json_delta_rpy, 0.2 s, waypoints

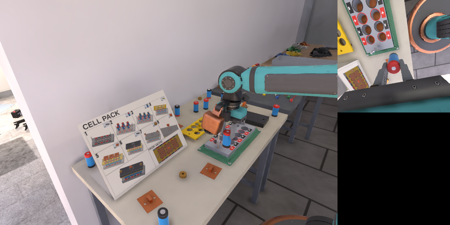R 460 -44 155, 0 1 -100, -98 18 0, 31. Base. Camera 284 624 605, 50 -73 -46, -84 -54 -5

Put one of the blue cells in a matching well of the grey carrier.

{"arm": {"position": {"x": 11.8, "y": -60.1, "z": -9.1}, "rotation": {"roll": -0.6, "pitch": 0.2, "yaw": 0.0}, "grip": 0.00}}
